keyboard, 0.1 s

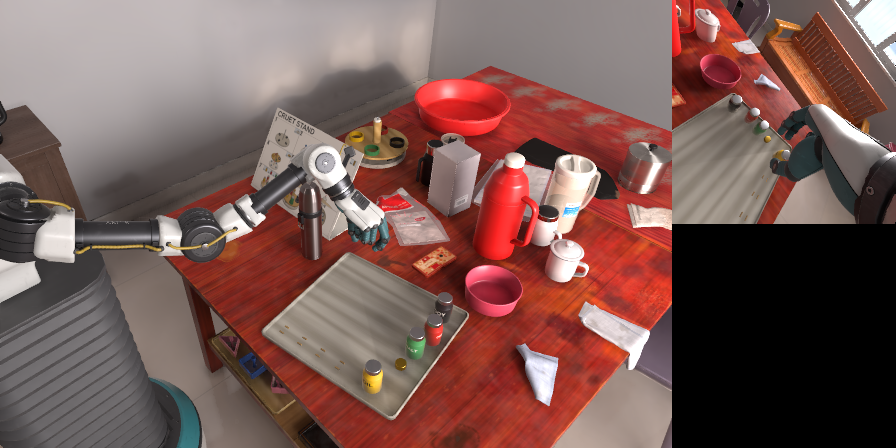R 69 803 906, -1 100 0, 90 0 -44, 39, tips 15 20 124, 24 74 125, 6 73 125, -10 40 66, -21 39 59. Base. Camera 1124, 0 64 77, 100 0 0

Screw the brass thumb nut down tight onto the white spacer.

> a1 w1 x1 B -1 -19 0.6
